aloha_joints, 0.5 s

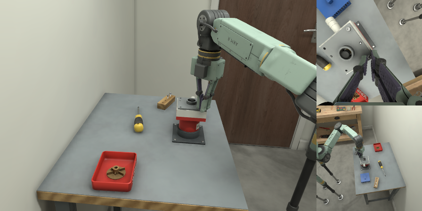R joints -51 105 69 119 67 100 62, 602 -77 139, 0 0 -100, -71 71 0, 8. Torso joints 584. Base. Camera 820 630 473, -10 -90 -43, -100 9 4
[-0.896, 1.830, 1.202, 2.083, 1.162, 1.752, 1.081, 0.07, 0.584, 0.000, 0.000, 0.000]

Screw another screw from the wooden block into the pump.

[-0.871, 1.819, 1.201, 2.076, 1.170, 1.762, 2.267, 0.05, 0.584, 0.000, 0.000, 0.000]
